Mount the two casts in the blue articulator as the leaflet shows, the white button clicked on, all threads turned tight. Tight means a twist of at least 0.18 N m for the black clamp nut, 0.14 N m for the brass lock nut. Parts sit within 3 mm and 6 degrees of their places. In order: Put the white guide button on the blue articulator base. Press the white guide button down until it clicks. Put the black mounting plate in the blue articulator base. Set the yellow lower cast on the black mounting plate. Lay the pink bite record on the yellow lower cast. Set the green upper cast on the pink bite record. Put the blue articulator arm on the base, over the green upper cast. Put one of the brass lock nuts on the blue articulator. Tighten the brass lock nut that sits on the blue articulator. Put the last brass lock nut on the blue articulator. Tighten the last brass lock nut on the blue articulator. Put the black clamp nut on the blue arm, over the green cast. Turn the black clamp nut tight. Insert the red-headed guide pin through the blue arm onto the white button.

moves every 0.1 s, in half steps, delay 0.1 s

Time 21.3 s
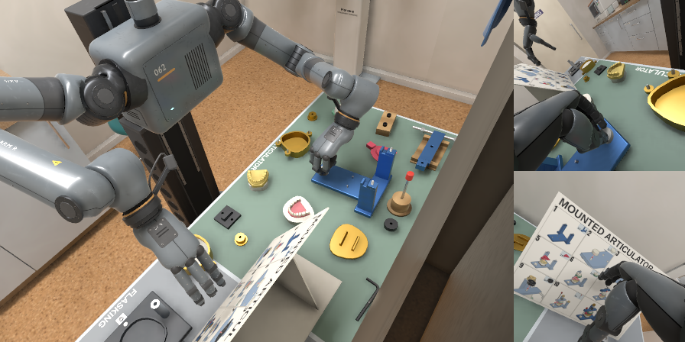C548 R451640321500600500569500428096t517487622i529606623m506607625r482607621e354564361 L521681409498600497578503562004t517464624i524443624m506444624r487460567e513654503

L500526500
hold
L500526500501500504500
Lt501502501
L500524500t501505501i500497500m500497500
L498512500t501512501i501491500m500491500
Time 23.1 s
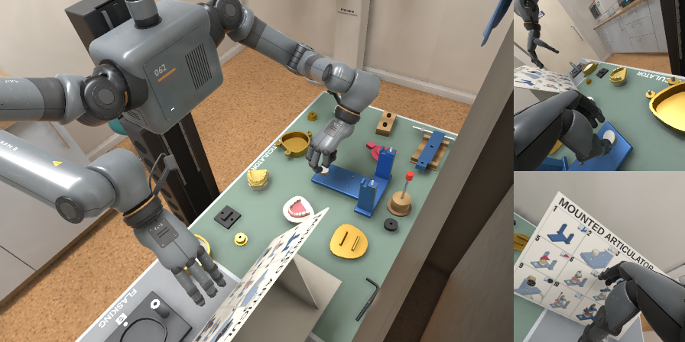C548 R451641321500600500569500428096t517487622i529606623m506607625r482607621e353564361 L521676409497600498578504562031t517477623i526429624m506429625r487460567e514652502

L481454491500498500500t500516500i501485500m500485500
L457456482
L429468469502496500500
L409482458502492498500m500498500
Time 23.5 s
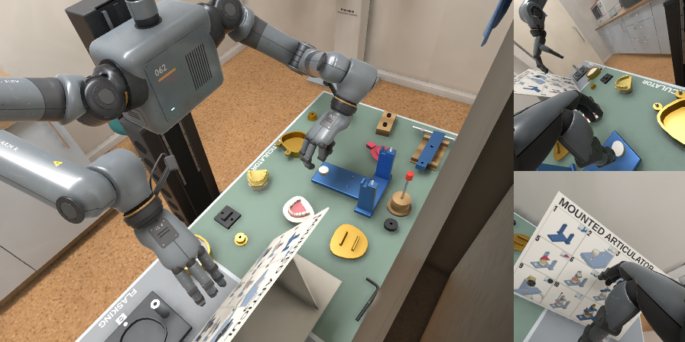C548 R451641321500600500569500428096t517487622i529606623m506607625r482607621e353564361 L516667407497600498578504563064t517493624i527413625m506413625r487460567e516651500

L399492453500492498500
L399498455500492500500
L399502455500490500500
L397504455500490498500e477518453
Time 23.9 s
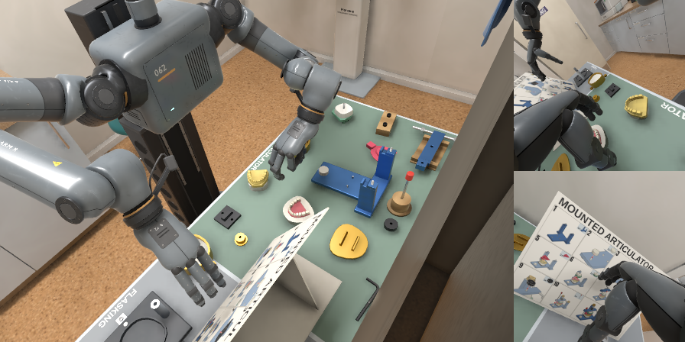C548 R451641320500600500569500428096t517487622i529606623m506607625r482607621e353564361 L495665398499600499574502567068t517496623i527412625m506411625r487460567e514653493

L397504455500492498500e475518447
L397502453500492500500
L399506455502490500500
L403512457500492500500
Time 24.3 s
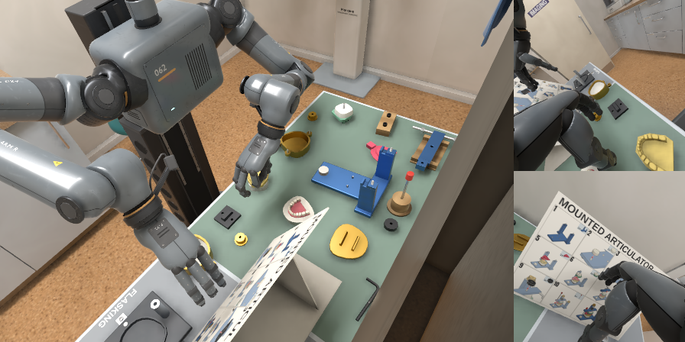C548 R451641321500600500569500428096t517487622i529606623m506607625r482607621e353564361 L472666388500600500569500572068t517496623i527412625m506411625r487460567e509657481

L414524461500494500500
L431536469500494500500
L459542483
L485542494
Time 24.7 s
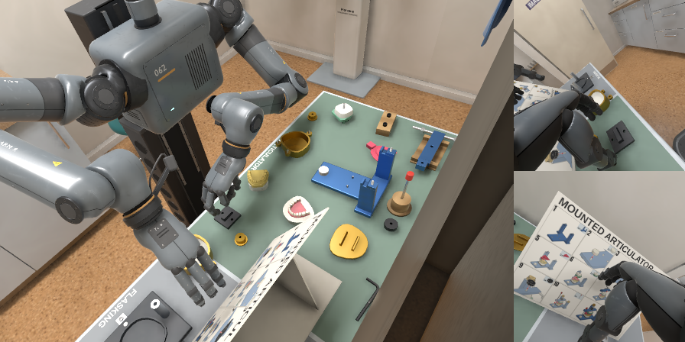C548 R451641320500600500569500428096t517487622i529606623m506607625r482607621e353564361 L454671380500600501565499576068t517496623i527412625m506411625r487460567e503658471

L500526500
L502512502
hold
hold
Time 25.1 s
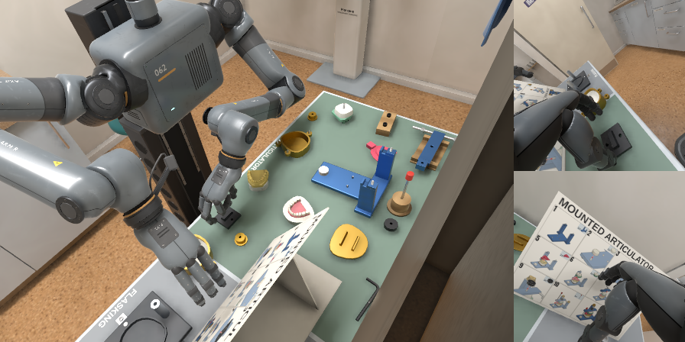C548 R451641321500600500569500428096t517487622i529606623m506607625r482607621e353564361 L452677379500600501565500576068t517496623i527412625m506411625r487460567e501660472

hold
hold
L500518500
L498536500
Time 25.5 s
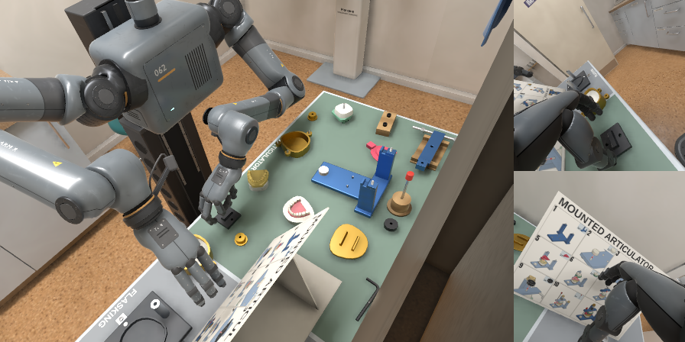C548 R451641320500600500569500428096t517487622i529606623m506607625r482607621e353564361 L452677379500600501565500576068t517496623i527412625m506411625r487460567e501660472

L498544502
L498546502
L500536500
L500524500
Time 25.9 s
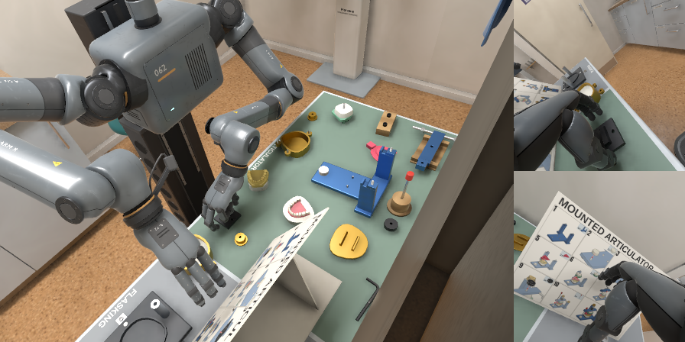C548 R451641321500600500569500428096t517487622i529606623m506607625r482607621e353564361 L451686379500600501565500576068t517496623i527412625m506411625r487460567e500662475

L500512500
hold
hold
Lt500496500i500503500m500503500
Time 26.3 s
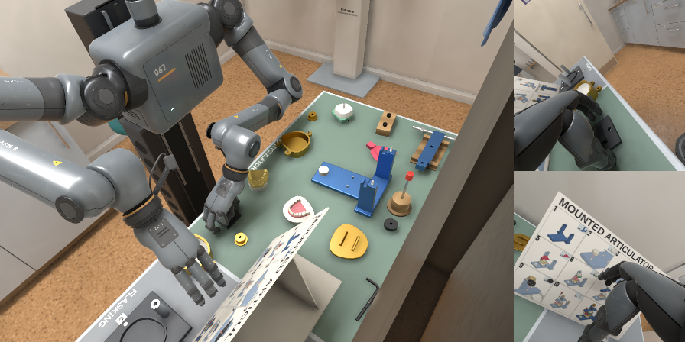C548 R451641321500600500569500428096t517487622i529606623m506607625r482607621e353564361 L451688379500600500565501576067t517496623i527412625m506412624r487460567e499663476

L500506502t500491500i499509500m500508500
Lt500487500i499513500m500512500
L502508502t500487500i499512500m500512500
L502508500t500488500i499512500m500511500
Lt500499500i500499500m500499500
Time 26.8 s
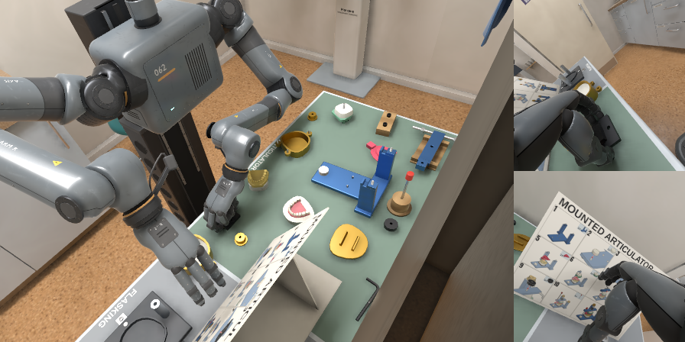C548 R451641321500600500569500428096t517487622i529606623m506607625r482607621e353564361 L451688379500600500565500576051t516489624i526421625m506422624r487460567e499663476

Lt501495500i500501500m500500499r500500498
Lr500500497
L502504502t501493500i500502500m500503500
L502486502m500504500r500500497e497502496
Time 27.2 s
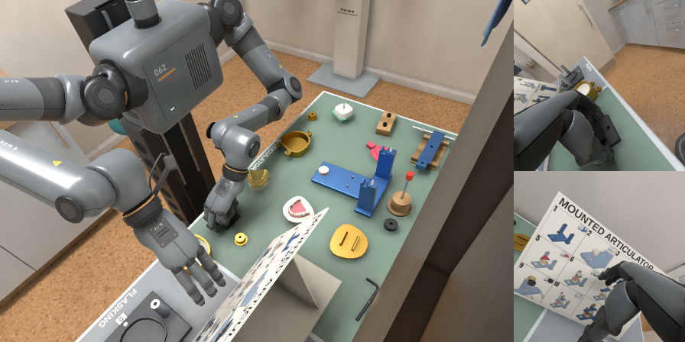C548 R451641321500600500569500428096t517487622i529606623m506607625r482607621e353564361 L451688379500600500565500576051t517489624i526421625m506421624r487460565e499663476

L502464502500496498500r500500497
L504444501500488498500
L512440502500480500500t500494499r500500497
L533452508500476500500
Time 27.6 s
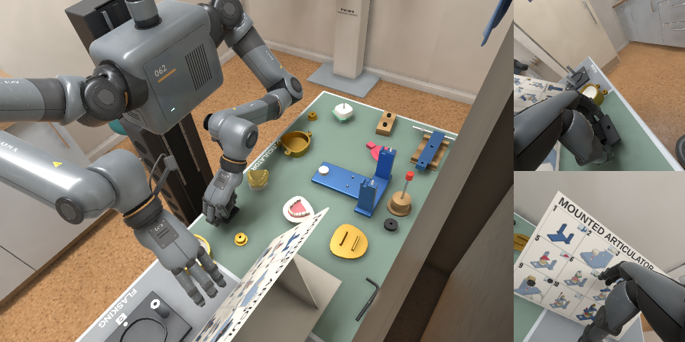C548 R451641320500600500569500428096t517487622i529606623m506607625r482607621e353564361 L452680379500600500560500580050t517488624i526421625m506422625r487460562e500662474

L556466513500472500500
L575472516500464500500r500499499
L583474519500458500500
L583476519500456500500
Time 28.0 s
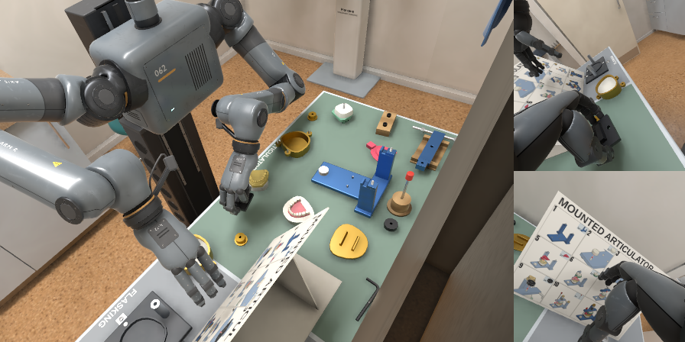C548 R451641320500600500569500428096t517487622i529606623m506607625r482607621e353564361 L465672382500600500538500592050t517488623i526421625m506422625r487459559e502662478

L583478519500454500500
L583484519500452500500
L583488519500452498500
L583488519500450498500
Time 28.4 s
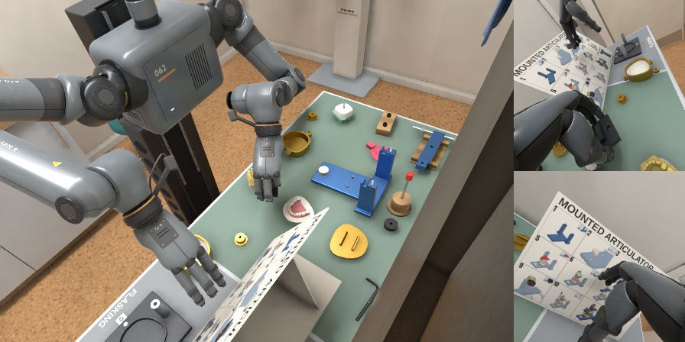C548 R451641321500600500569500428096t517487622i529606623m506607625r482607621e353564361 L484668386499600500503500600050t517488623i526421625m506422625r487459559e503663486

L583490519500450498500
L583492517500452500500
L583494517500452500500
L583494519502452498500
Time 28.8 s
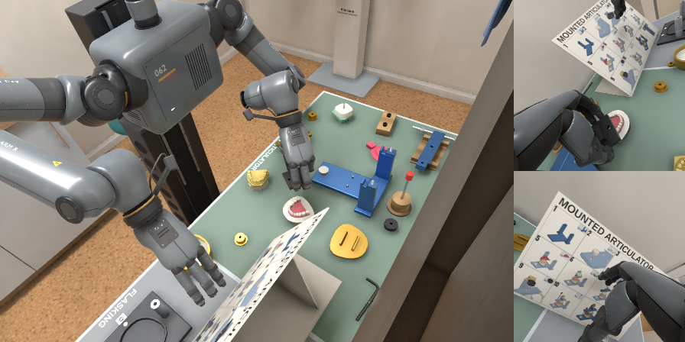C548 R451641321500600500569500428096t517487622i529606623m506607625r482607621e353564361 L503666390499600499466500594050t517488623i526421625m506422625r487459559e503663490

L585494519502454498500
L590494520500454498500
L590500520500456500500
L585508519500462500500
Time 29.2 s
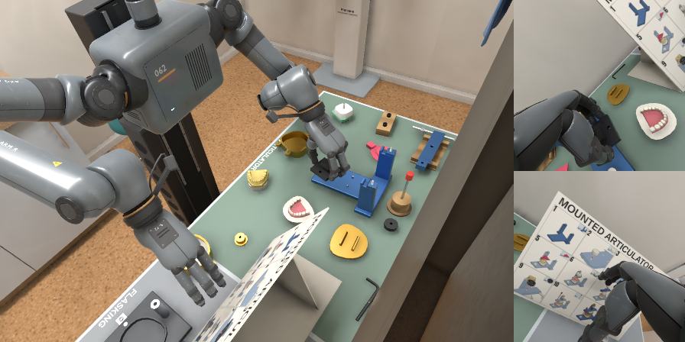C548 R451641321500600500569500428096t517487622i529606623m506607625r482607621e353564361 L522665394500600500435500576050t517488623i526421625m506422625r487459559e504662491

L579518517500466498500
L554538513500474498500
L527554506500484498500
L510554503
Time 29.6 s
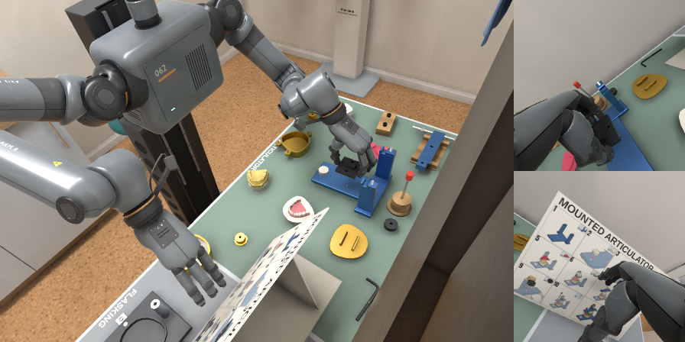C548 R451641321500600500569500428096t517487622i529606623m506607625r482607621e353564361 L537671397500600500420500559050t517488623i526421625m506422625r487459559e504662492

L502544500
L498528500500500500500
L498514500t499494500
L500506500
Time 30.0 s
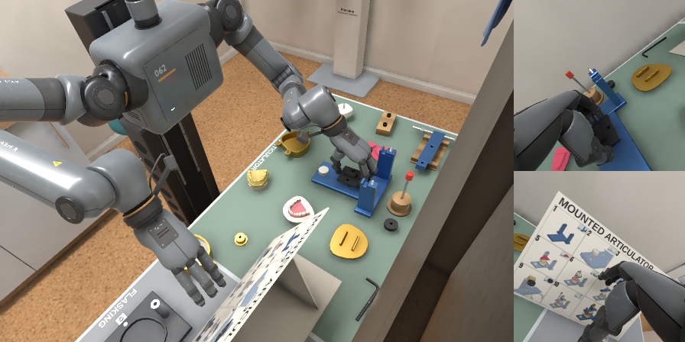C548 R451641321500600500569500428096t517487622i529606623m506607625r482607621e353564361 L537679397501600500419501558050t517488623i526421625m506422625r487459559e502664494

hold
L500500500
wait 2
L500506500
L500514500
